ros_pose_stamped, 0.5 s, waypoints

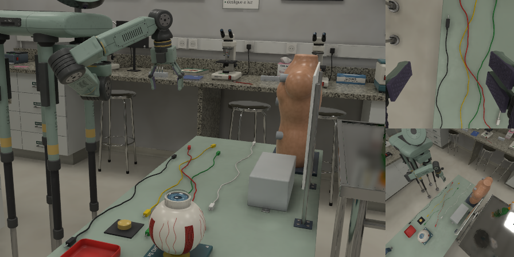R 570 -59 1056, 5 16 -99, 99 11 7, 92. Base. Camera 1152 -1490 1294, -31 92 -25, 95 32 3
pose: {position: {x: 0.5699, y: -0.0593, z: 1.0558}, orientation: {x: -0.662, y: -0.745, z: -0.078, w: 0.035}}
gripper: {position: 0.0916}
base: {forward: 0.0000, left: 0.0000, turn_left: 0.000}

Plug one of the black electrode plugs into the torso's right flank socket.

pose: {position: {x: 0.5678, y: -0.0431, z: 0.8526}, orientation: {x: -0.645, y: -0.686, z: -0.280, w: 0.189}}
gripper: {position: 0.0281}
base: {forward: -0.0001, left: -0.0001, turn_left: 0.000}
